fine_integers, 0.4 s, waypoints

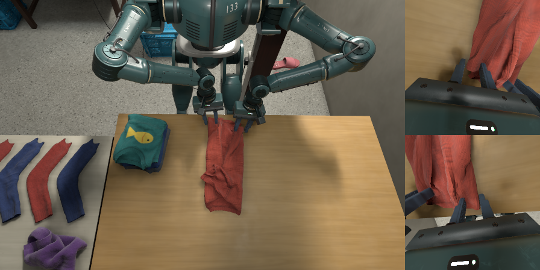R 347 7 18, 25 16 -96, 4 -99 -15, 31. L 382 128 18, 26 -15 -95, -4 -99 15, 33. Base. Camera 817 -41 859, -43 2 -90, 0 100 2
34738,681,1758,-29619,-281,-3789,3109,38178,12752,1774,29637,-276,3989,3316,0,0,0

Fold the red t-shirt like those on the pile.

34745,796,1526,-29593,-260,-3728,1672,38237,12574,1467,29621,-281,3902,2391,-3,-14,-1
